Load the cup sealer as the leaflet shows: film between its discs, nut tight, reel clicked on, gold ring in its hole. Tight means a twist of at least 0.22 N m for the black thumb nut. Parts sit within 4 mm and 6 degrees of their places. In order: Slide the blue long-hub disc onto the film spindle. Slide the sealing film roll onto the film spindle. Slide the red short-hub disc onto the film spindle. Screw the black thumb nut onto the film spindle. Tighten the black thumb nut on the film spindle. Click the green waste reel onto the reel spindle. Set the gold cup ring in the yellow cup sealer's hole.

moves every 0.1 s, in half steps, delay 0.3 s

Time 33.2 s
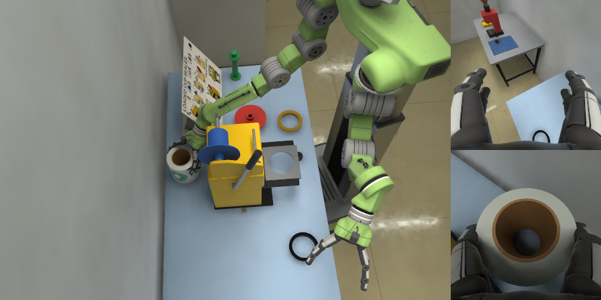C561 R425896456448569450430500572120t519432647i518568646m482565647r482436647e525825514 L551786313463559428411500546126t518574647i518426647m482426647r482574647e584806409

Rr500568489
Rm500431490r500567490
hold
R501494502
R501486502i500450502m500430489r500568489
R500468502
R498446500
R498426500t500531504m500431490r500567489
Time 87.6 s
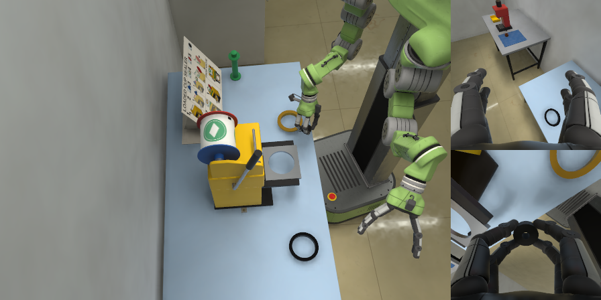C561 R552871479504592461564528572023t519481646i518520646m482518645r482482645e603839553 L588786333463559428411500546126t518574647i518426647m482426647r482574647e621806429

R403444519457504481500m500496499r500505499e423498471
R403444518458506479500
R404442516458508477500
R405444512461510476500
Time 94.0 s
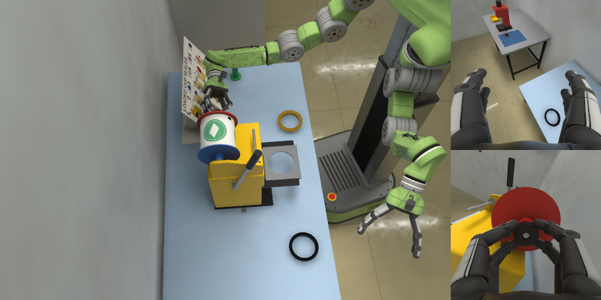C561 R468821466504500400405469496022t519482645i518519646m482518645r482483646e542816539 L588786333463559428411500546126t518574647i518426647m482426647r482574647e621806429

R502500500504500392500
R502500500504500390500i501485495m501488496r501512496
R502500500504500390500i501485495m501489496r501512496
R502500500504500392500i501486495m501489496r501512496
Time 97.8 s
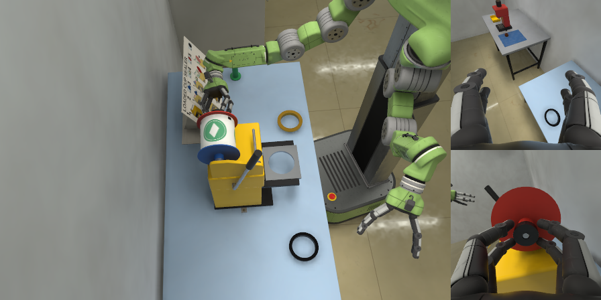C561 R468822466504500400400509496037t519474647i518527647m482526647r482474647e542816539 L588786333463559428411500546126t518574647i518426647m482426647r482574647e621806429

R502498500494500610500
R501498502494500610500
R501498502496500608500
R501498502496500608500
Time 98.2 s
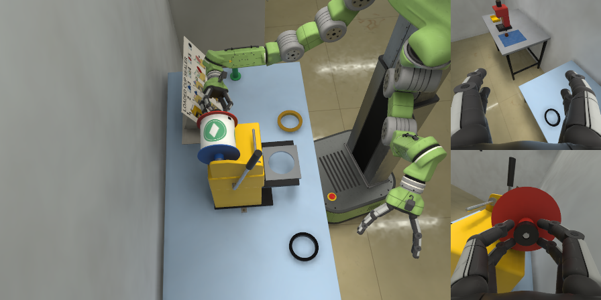C561 R468822466505500400427432496037t519474647i518527647m482526647r482474647e542818539 L588786333463559428411500546126t518574647i518426647m482426647r482574647e621806429

R503498503496500608500
R501498502496500610500
R502498500496500610500
R502498500496500608500
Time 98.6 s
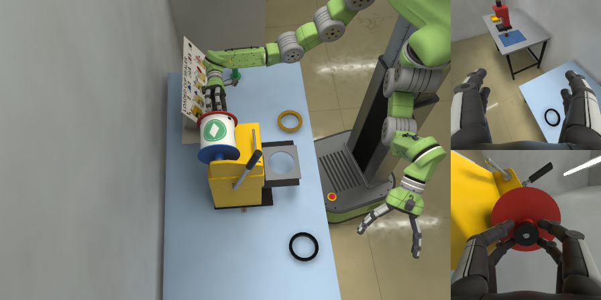C561 R468822466505500400511401500037t519474647i518527647m482526647r482474647e542819539 L588786333463559428411500546126t518574647i518426647m482426647r482574647e621806429

R501498502496500608500
R501500502496500610500
R501498502496500610500
R502498500495500604500
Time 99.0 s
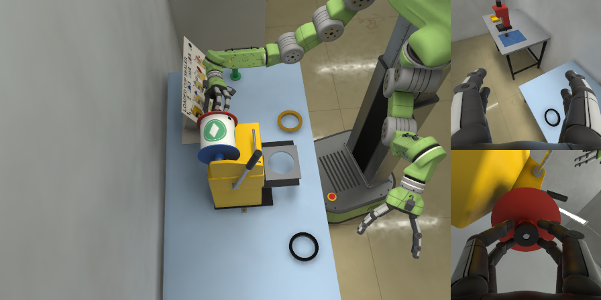C561 R468821466505500400574432503037t519474647i518527647m482526647r482474647e542820539 L588786333463559428411500546126t518574647i518426647m482426647r482574647e621806429

R504500501495500596500
R504498501497500563500
R501498502500500525500
hold
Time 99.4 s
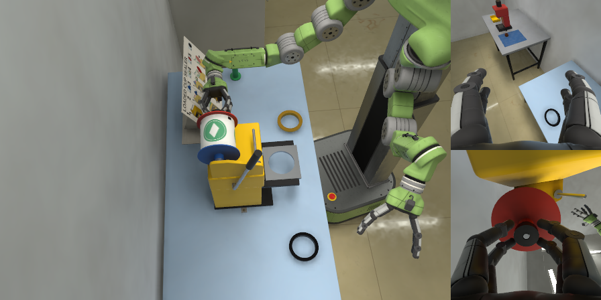C561 R468822466505500400599515505037t519474647i518527647m482526647r482474647e542821539 L588786333463559428411500546126t518574647i518426647m482426647r482574647e621806429

hold
R501498502499500496500t500502500i500498500m500498500r500502500
R502498500499500487500t500508500i500492500m500493500r500507500
R502500500501500469500t500513500i500487500m500488500r500512500
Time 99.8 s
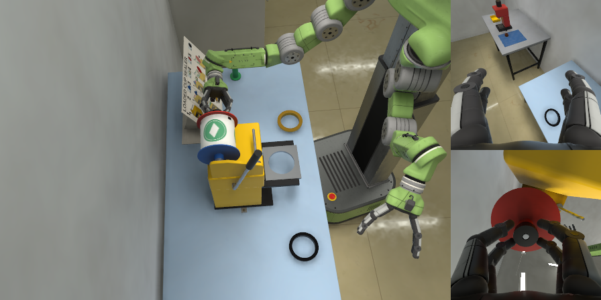C561 R468822466505501400596526505037t519474647i518527647m482526647r482474647e542821539 L588786333463559428411500546126t518574647i518426647m482426647r482574647e621806429

R504500501502500449500t500505500i500492500m500491500r500508500
R503498503502500422500t500504498i500493497m500492497r500507497
R502498500503500402500t500511494i500484492m500481492r500518492
R502498500504500392500t500519490i500475487m500473486r500527486
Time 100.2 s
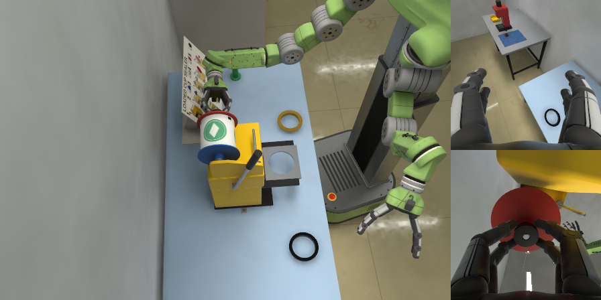C561 R468822466505500400599509505021t519482647i518519647m482521647r482480647e542821539 L588786333463559428411500546126t518574647i518426647m482426647r482574647e621806429

R501498502504500390500t500517492i500476489m500474488r500526488
R501500504504500390500i500477489
R501500504504500392500t499515494
R501500504504500390500
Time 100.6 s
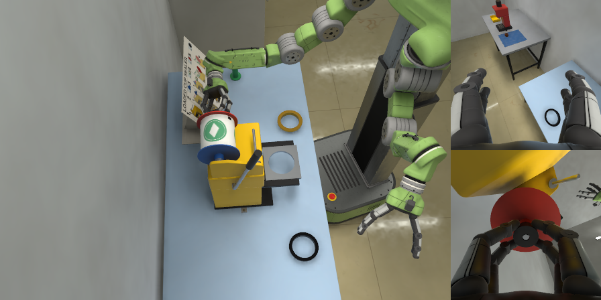C561 R468821465504500400580440504017t519484645i518517646m482518646r482482646e542820539 L588786332463559428411500546126t518574647i518426647m482426647r482574647e621806429

R501500504504500390500
R501500504504500390500
R501500504504500390500
R501502504504500392500
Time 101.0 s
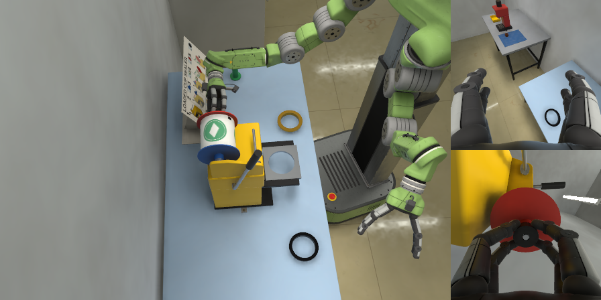C561 R468821465504500400509400500017t519484645i518517646m482518646r482482646e542819539 L588786333463559428411500546126t518574647i518426647m482426647r482574647e621806429

R501502504504500392500
R501502504504498390500
R501502504504498390500
R501502504504500390500
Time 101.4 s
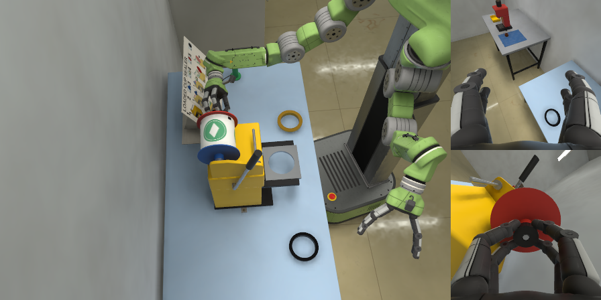C561 R468821465504500400426433497017t519484645i518517646m482518646r482482646e542818539 L588786333463559428411500546126t518574647i518426647m482426647r482574647e621806429

R501502504504500390500
R503502505504500390500
R503502505506500390500
R503502505506500392500
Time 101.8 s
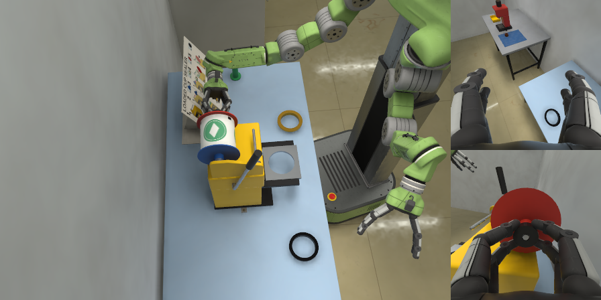C561 R468821465504500400400500496017t519484646i518517645m482518646r482482646e541816539 L588786333463559428411500546126t518574647i518426647m482426647r482574647e621806429

R503502505504500392500
R503502505504500390500
R503502505504500390500
R503500505504500392500
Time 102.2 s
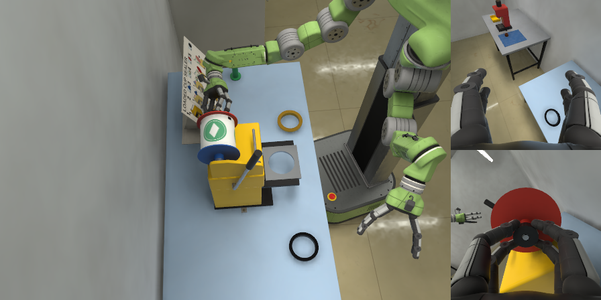C561 R468821465504500400432573497017t519484646i518517645m482518646r482482646e541813539 L588786332463559428411500546126t518574647i518426647m482426647r482574647e621806429

R503500505504500390500
R503500505504500390500
R503500505504500400500
R503500505503500439500
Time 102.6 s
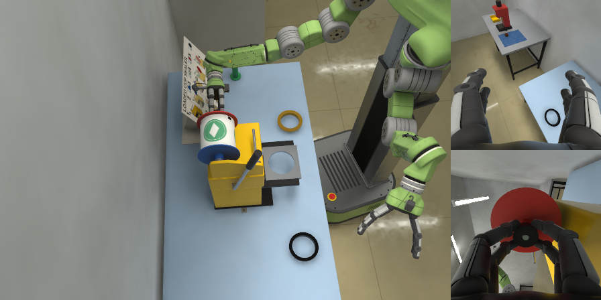C561 R468821465504500400508600500017t519484646i518517645m482518646r482482646e541810539 L588786332463559428411500546126t518574647i518426647m482426647r482574647e621806429

R503500505501500478500
hold
hold
Rt499511495i501483493m501481492r501519492
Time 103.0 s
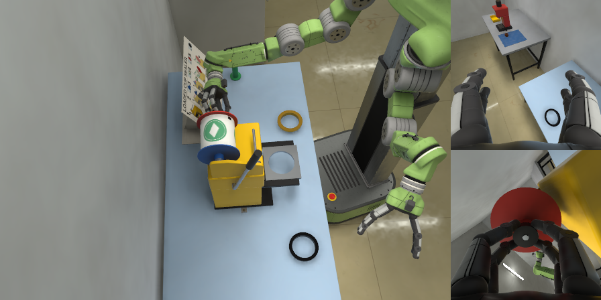C561 R468822465504500400563578503017t519484646i518517645m482518646r482482646e541807539 L588786332463559428411500546126t518574647i518426647m482426647r482574647e621806429

R503500505499498504500t500504499i500494498m500493498r500507498
R503500505500498508500t500499500i500501500m500501500r500499500
R503498505500500516500t500499500
R503498505497500536500t500499500i500502500m500502500r500499500
R501498504498500559500t500499500i500502500m500502500r500499500
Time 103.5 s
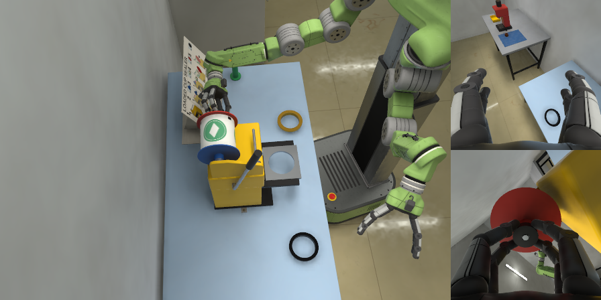C561 R468822465505500400561579503020t519482646i518518646m482519646r482480646e540807539 L588786333463559428411500546126t518574647i518426647m482426647r482574647e621806429

R501498502496500583500t499494500i500506500m500506500r500496500
R503498503496500602500t499492500i500506500m500507500r500495500
R503498503496500608500t499493500m500505500r500494500
R501498502496500610500t500497500m500501500r500498500
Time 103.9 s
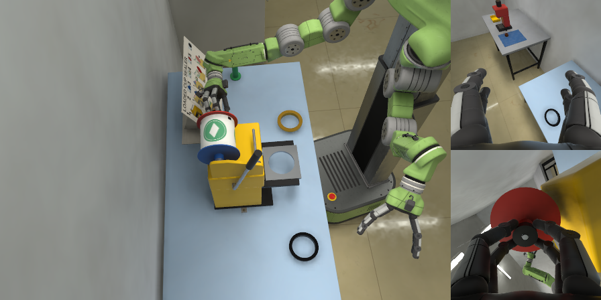C561 R468822466504501400532595502024t519480646i518520646m482522646r482477646e541810539 L588786333463559428411500546126t518574647i518426647m482426647r482574647e621806429

R502498500494500610500i500502500
R502498500494500608500t500501500
R502500500496500610500r500501500
R501500502496500610500
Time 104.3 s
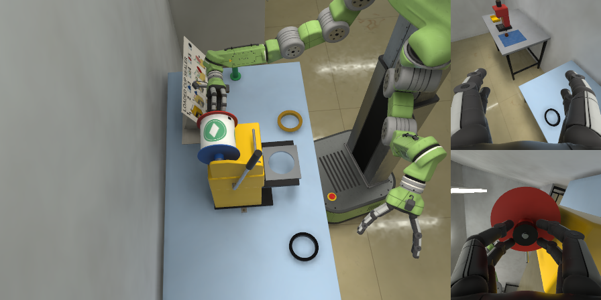C561 R468822466504500400453588498037t519473646i518525646m482527646r482472647e541813539 L588786333463559428411500546126t518574647i518426647m482426647r482574647e621806429

R501498502496500608500
R501498502496500610500
R504500501496500608500
R502498500496500608500
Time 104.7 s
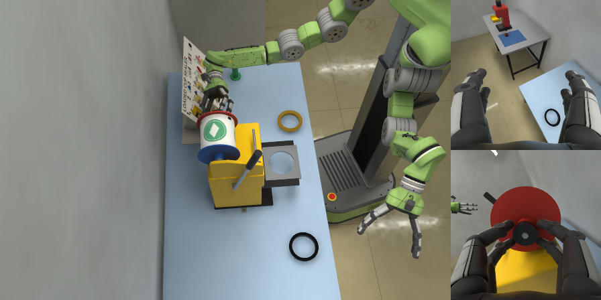C561 R468822466504500400401514496037t518474646i518527646m482526646r482473647e542816539 L588786333463559428411500546126t518574647i518426647m482426647r482574647e621806429

R501498502496500610500
R501498502496498610500
R501500502496500610500
R502498500496500610500
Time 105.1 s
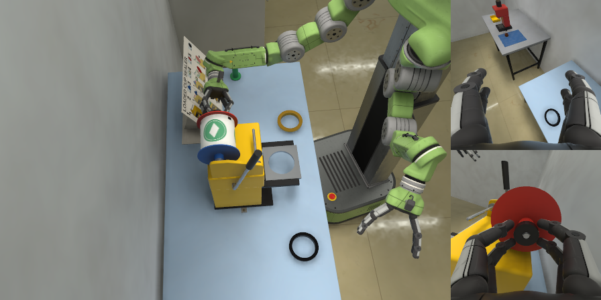C561 R468822466504500400416445496037t518474646i518527646m482526646r482473647e542818539 L588786333463559428411500546126t518574647i518426647m482426647r482574647e621806429

R504498501496500610500
R503498503496500608500
R501498502496500608500
R501498502496500610500
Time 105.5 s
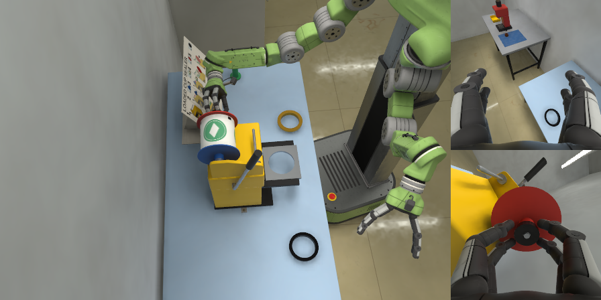C561 R468822466504500400495400500037t518474646i518527646m482526646r482473647e542819539 L588786333463559428411500546126t518574647i518426647m482426647r482574647e621806429

R502498500496500610500
R502500500496500610500
R501498502496500610500
R501498502496500608500
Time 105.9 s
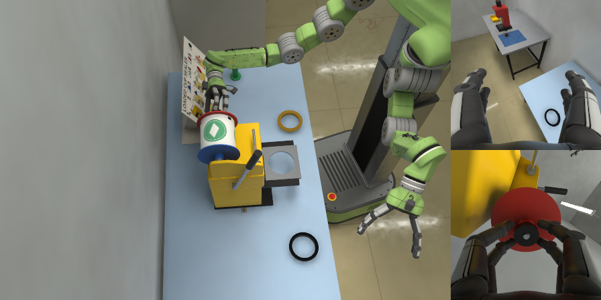C561 R468822466504500400570428503037t518474646i518527646m482526646r482473647e542820539 L588786333463559428411500546126t518574647i518426647m482426647r482574647e621806429

R501498502495500604500
R502498500496500594500
R502498500498500557500
hold
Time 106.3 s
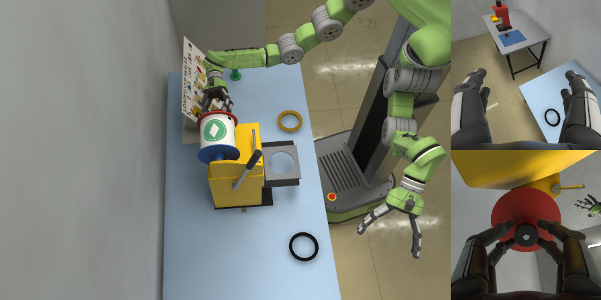C561 R468822466505500400600492505037t518474646i518527646m482526646r482473647e542821539 L588786333463559428411500546126t518574647i518426647m482426647r482574647e621806429

R503498503
hold
Rt500502500i500498500m500498500r500503500
R501498502499500496500t500508500i500493500m500493500r500508500
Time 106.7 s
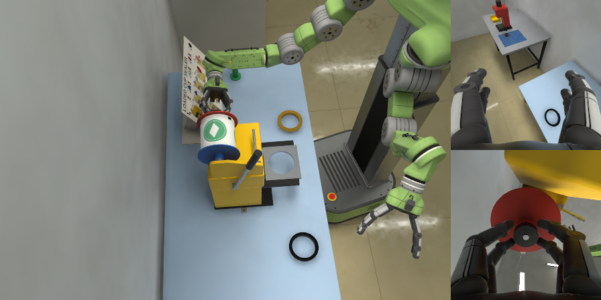C561 R468822466505500400596527505037t518474646i518527646m482526646r482473647e542821539 L588786333463559428411500546126t518574647i518426647m482426647r482574647e621806429

R501498502501500488500t500511500i500489500m500489500r500512500
R502498500501500469500t500510500i500489500m500489500r500511500
R502500500502500449500t500502499i500497499m500497499r500505498
R502500500502500422500t500508495i500488494m500486493r500514493
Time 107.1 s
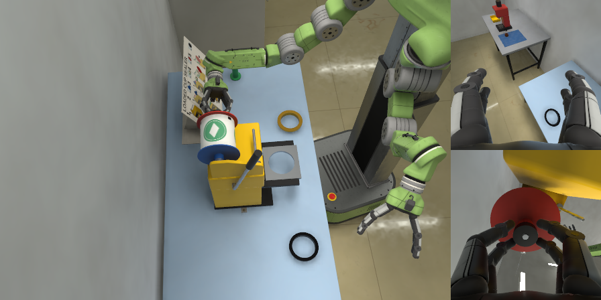C561 R468822466505500400597525505028t518479646i518523646m482522646r482478647e542821539 L588786333463559428411500546126t518574647i518426647m482426647r482574647e621806429

R502500499504500400500t500516492i500477489m500475488r500524488
R502500500504500392500t500517492i500476489m500474488r500526488
R501500502504500390500t500515494r500525489
R501498502504500390500t499514494i500478491
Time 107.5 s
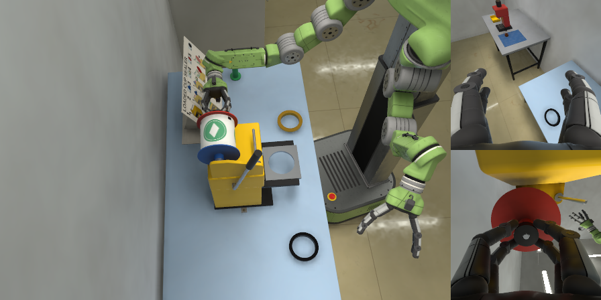C561 R468822466505500400597478505021t519482646i518519645m482520646r482481646e542820539 L588786333463559428411500546126t518574647i518426647m482426647r482574647e621806429

R501498502504500392500i500478490m500476489
R501500502504500392500
R501500502504500392500
R501500504504500390500
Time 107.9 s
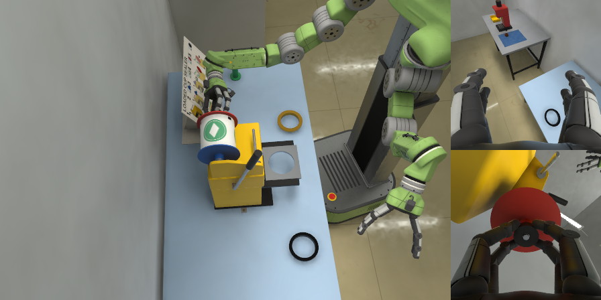C561 R468822465504500400540409502018t519484645i518518645m482519645r482482646e542820539 L588786333463559428411500546126t518574647i518426647m482426647r482574647e621806429

R501500504504500390500
R501500502504500392500
R501500504504500390500
R501500504504498390500
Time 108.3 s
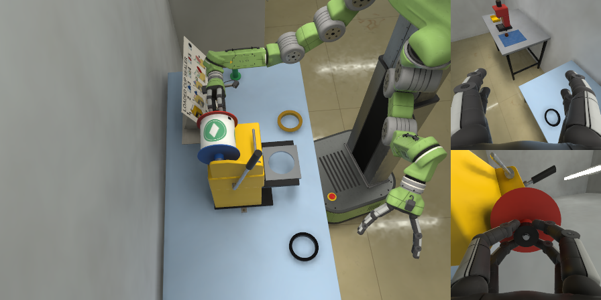C561 R468821465504500400460408498018t519484645i518518645m482519645r482482646e542819539 L588786333463559428411500546126t518574647i518426647m482426647r482574647e621806429

R501502504504500392500
R501502504504500390500
R501502504504500390500
R501502504504500390500
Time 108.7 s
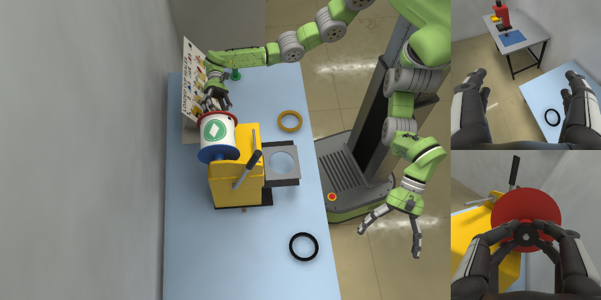C561 R468821465505500400409458496018t519484645i518518645m482519645r482481646e542817539 L588786333463559428411500546126t518574647i518426647m482426647r482574647e621806429

R501502502504500392500
R501502502504500390500
R501502504504500390500
R503502505504500390500
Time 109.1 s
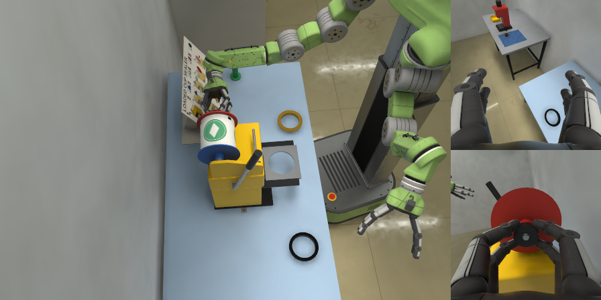C561 R468821465504500400412548496018t519483645i518518645m482519645r482481646e541815539 L588786333463559428411500546126t518574647i518426647m482426647r482574647e621806429

R503502505504500392500
R503502503504500390500
R503500503504500390500
R503500505506500392500
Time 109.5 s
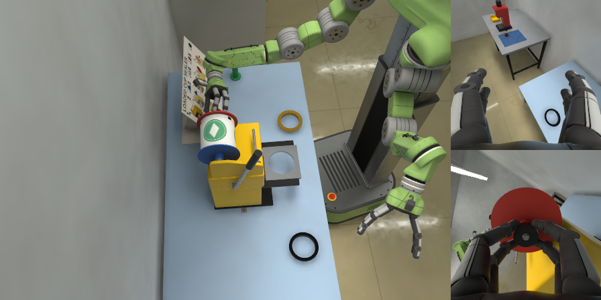C561 R468821465504500400476597499018t519483645i518517645m482519645r482481646e541812539 L588786332463559428411500546126t518574647i518426647m482426647r482574647e621806429

R503500505504500398500
R503500505503500437500
R503500505501500478500
hold
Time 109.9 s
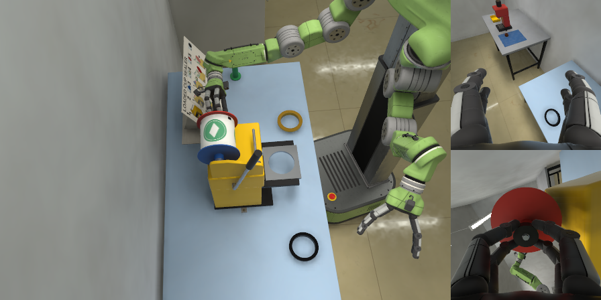C561 R468821465504500400546589502018t519484645i518517645m482519645r482481646e541808538 L588786333463559428411500546126t518574647i518426647m482426647r482574647e621806429

hold
R501498502500500500500
hold
hold
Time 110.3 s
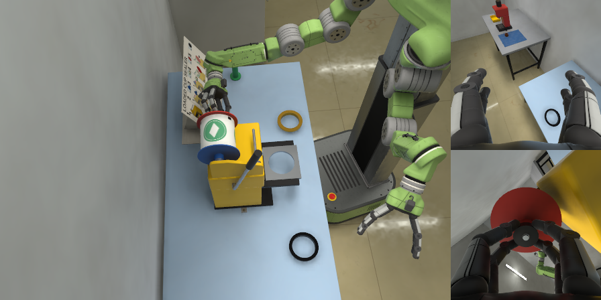C561 R468821465504500400563578503018t519484645i518517645m482519645r482481646e541808538 L588786333463559428411500546126t518574647i518426647m482426647r482574647e621806429

hold
R503500505500500502500m500476490
R503500505499500504500t499510496i500483494m500481493r500519492
R503500505500498508500t499500499i500496498m500494498r500506497
R503500505500498516500t499492501i500507501m500505501r500495500
R503500505499500537500t499491502i500509502m500508502r500493501
R503498503498500559500t499492502i500509502m500509502r500493501
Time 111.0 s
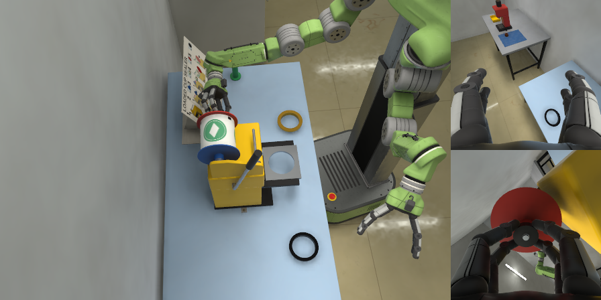C561 R468821465505500400560580503020t519482645i518518645m482519645r482480646e541808538 L588786333463559428411500546126t518574647i518426647m482426647r482574647e621806429

R501498502497500582500t500496501i500505501m500505501
R502498500496500600500t500499500i500501500r500499500
R502498500494500608500
R502498500494500610500t500501500m500499500
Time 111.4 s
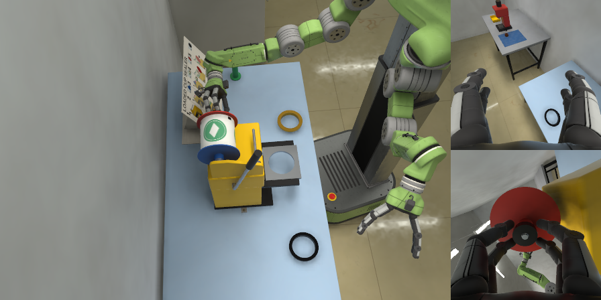C561 R468822465505501400522598502038t518473647i518527647m482527647r482473647e541810539 L588786333463559428411500546126t518574647i518426647m482426647r482574647e621806429

R501498502496500610500
R501498502496500608500
R501498502496500610500
R501498502496500610500
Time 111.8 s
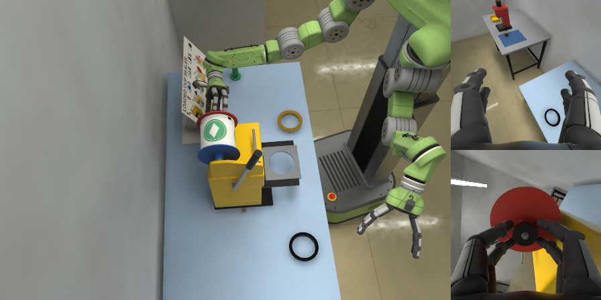C561 R468822465504500400435576497037t518474647i518527647m482527647r482473647e541814539 L588786333463559428411500546126t518574647i518426647m482426647r482574647e621806429

R502498500496500610500
R502498500496500608500
R502498500496498608500
R501498502494498610500
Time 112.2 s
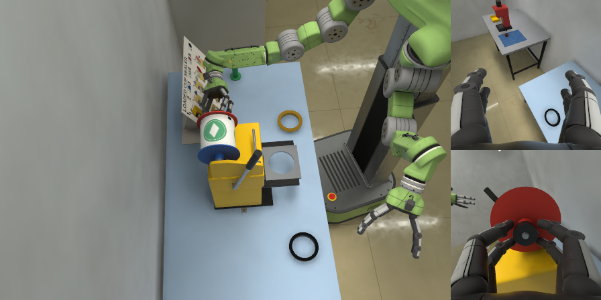C561 R468822465504500400401513496037t518474647i518527647m482526647r482473647e542816539 L588786333463559428411500546126t518574647i518426647m482426647r482574647e621806429

R501498502494500610500
R503500503496500608500
R503498503496500610500
R501498502496500610500
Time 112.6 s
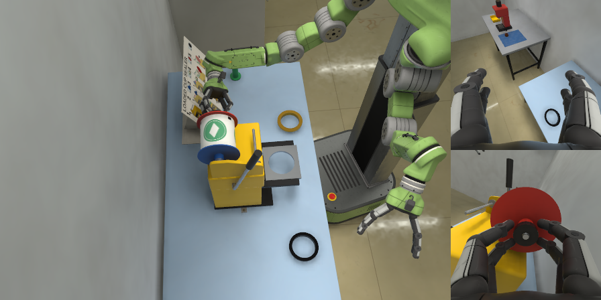C561 R468822465504500400423436497037t518474647i518527647m482526647r482473647e542818539 L588786333463559428411500546126t518574647i518426647m482426647r482574647e621806429

R502498500496500608500
R502500500496500608500
R502498500496500610500
R501498502496500610500
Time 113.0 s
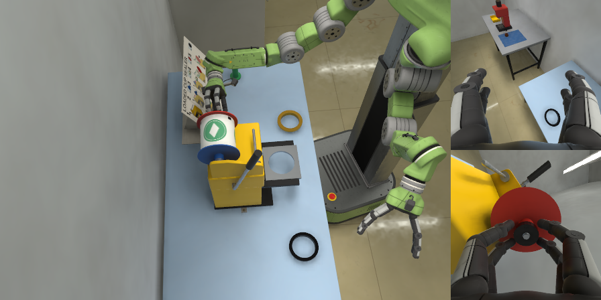C561 R468822465504500400505400500037t518474647i518527647m482526647r482473647e542819539 L588786333463559428411500546126t518574647i518426647m482426647r482574647e621806429

R501498502496500610500
R503500503496500608500
R504498501496500610500
R502498500496500610500
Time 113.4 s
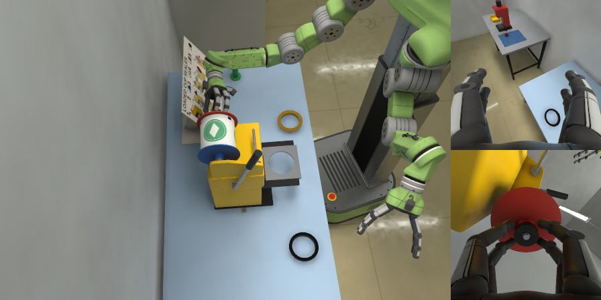C561 R468822465504500400571429503037t518474647i518527647m482526647r482473647e542820539 L588786333463559428411500546126t518574647i518426647m482426647r482574647e621806429

R501498502495500604500
R501498502496500592500
R501500502499500555500
R502498500499500520500
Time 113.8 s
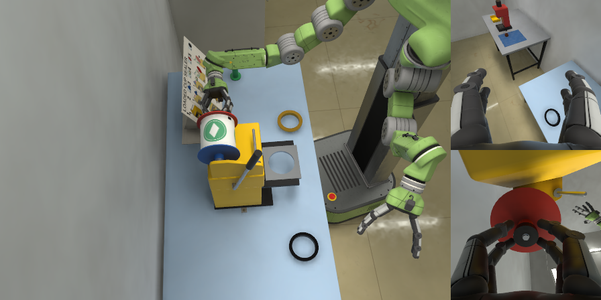C561 R468822465505500400600503505037t518474647i518527647m482526647r482473647e542821539 L588786333463559428411500546126t518574647i518426647m482426647r482574647e621806429

hold
hold
R501498502499500496500t500504500i500497500m500496500r500503500
R501498502501500488500t500509500i500492500m500490500r500508500
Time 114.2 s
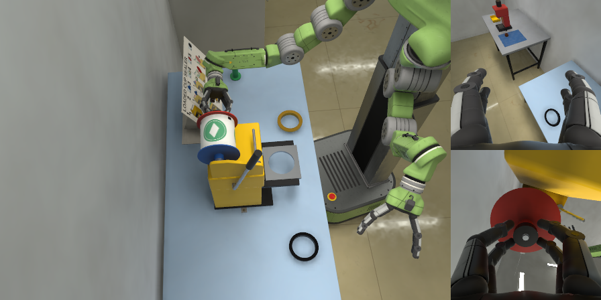C561 R468822465505500400596528504037t518474647i518527647m482526647r482473647e542821539 L588786333463559428411500546126t518574647i518426647m482426647r482574647e621806429

R501498502501500469500t500512500i500488500m500487500r500512500
R501498502503500447500t500506499i500489500m500493499r500511500
R501500502502500422500t500500499i500498500m500500499r500500499
R502500500503500402500t500509496i500490496m500486494r500510496
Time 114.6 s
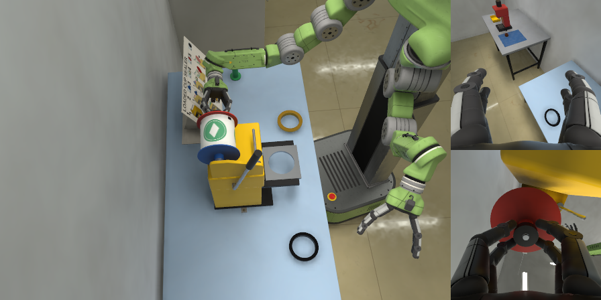C561 R468821465505500400599516505023t518481647i518520647m482520648r482479647e542821539 L588786333463559428411500546126t518574647i518426647m482426647r482574647e621806429

R502500500504500392500t500517493i500480490m500475489r500520491
R501500502504500390500t500522491i500473486m500468485r500528487
R501500502504500390500
R501500502504500392500r500526488
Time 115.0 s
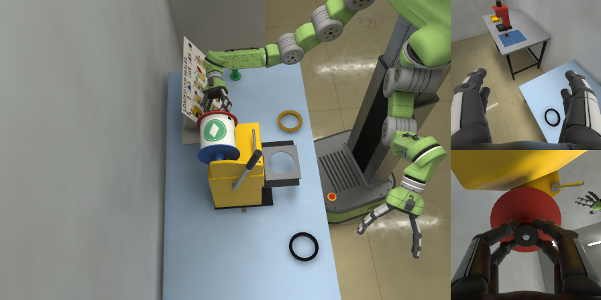C561 R468821465504500400586450504019t519483646i518518646m482519647r482482646e542820539 L588786333463559428411500546126t518574647i518426647m482426647r482574647e621806429

R501500502504500390500t499519492
R501500502504500390500
R501500504504500392500
R501500504504500390500
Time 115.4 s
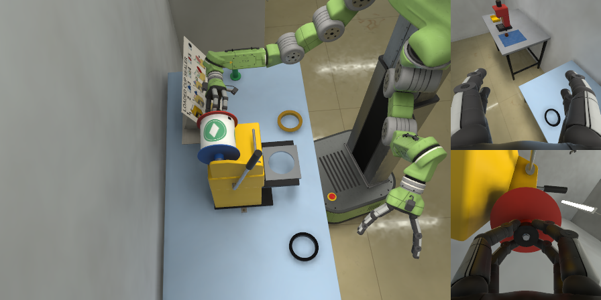C561 R468821465504500400521402501017t519484646i518517646m482518647r482483646e542820539 L588786333463559428411500546126t518574647i518426647m482426647r482574647e621806429

R501500502504500390500
R501500504504500390500
R501500504504500390500
R501500502504500392500
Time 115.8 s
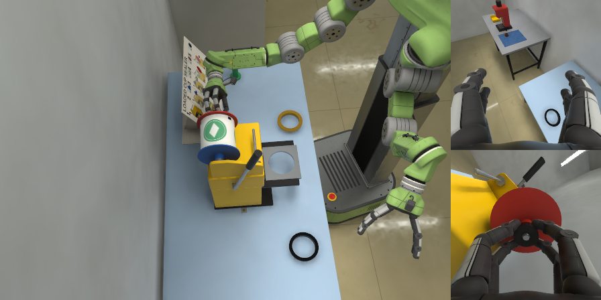C561 R468821465504500400442418497017t519484646i518517646m482518647r482483646e542818539 L588786332463559428411500546126t518574647i518426647m482426647r482574647e621806429

R501502504504500392500
R501502504504500390500
R501502502504500390500
R501502504504500390500
